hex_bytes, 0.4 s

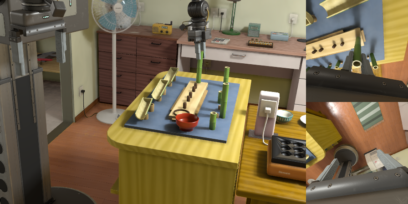R -242 262 849, 0 100 0, -53 0 -85, 110. L 233 472 1717, 12 99 -13, 72 0 69, 21. Base. Camera 629, 1 38 93, 100 -3 0

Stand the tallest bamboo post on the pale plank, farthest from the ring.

8008008008008008000008328158A980982D801FFF800800800
